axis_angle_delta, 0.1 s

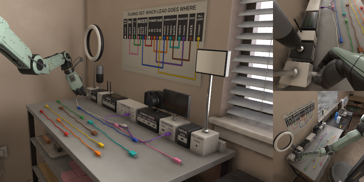R 603 538 854, 50 46 -74, -3 -84 -54, 6, tips 18 38 149, 21 74 150, 8 52 80, -14 50 71. Base. Camera 209 -1006 1217, 44 87 -22, 89 -45 3

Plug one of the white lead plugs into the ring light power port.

position: -0.8 -0.3 0.7; rotation: -0.55 0.53 0.64 0.4; gripper: 0.7; thumb: 0.0 -0.1 0.0; index: 0.0 0.1 0.0; middle: 0.0 0.0 0.2; ring: 0.0 -0.1 0.2
base: 0.0 0.0 0.0
